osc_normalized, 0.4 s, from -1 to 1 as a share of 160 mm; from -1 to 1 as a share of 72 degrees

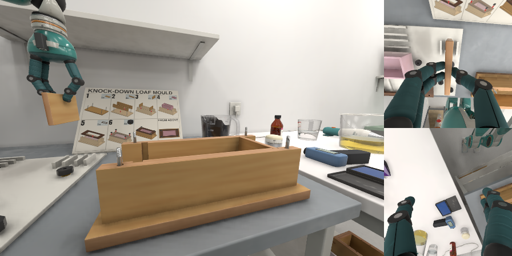R 317 -370 257, 0 -1 -100, 1 100 -1, 126, tips 0 -75 146, 12 74 147, -12 74 147. L 503 399 204, 1 0 -100, 37 -93 0, 6, tips 0 12 145, 12 -11 146, -12 -11 146. Base. Head 7 9. Camera 196 11 171, 98 11 -15, 12 -99 0

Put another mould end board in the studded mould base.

[0.000, 0.000, 0.000, 0.000, 0.000, 0.000, -1.00, 0.000, 0.000, 0.000, 0.000, 0.000, 0.000, 0.000, 0.000, 0.000, -0.203, -0.575, 0.014, -0.002, 0.001, 0.000, 1.00, 0.000, 0.000, 0.000, 0.000, 0.000, 0.000, 0.000, 0.000, 0.000, 0.000, 0.000, 0.000, 0.000, 0.000]
